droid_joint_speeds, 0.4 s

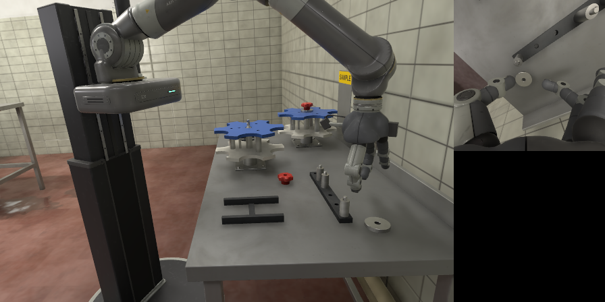R joints -11 63 -8 68 -7 58 -94, 738 75 102, -1 -1 -100, 18 98 -1, 50, tips 0 -39 166, 30 124 157, 0 34 162, -30 122 160. Torso joints 884. Base. Camera 775 -623 401, -48 82 -30, 87 48 -7

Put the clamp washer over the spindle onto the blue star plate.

[0.14, 0.50, 0.03, -0.69, -0.09, 0.23, -0.18, 0.74, 0.000, 0.011, -0.016, 0.000, -0.005, 0.004, 0.000, -0.008, -0.003, 0.000, -0.006, 0.003, 0.001, 0.000, 0.000, 0.000]
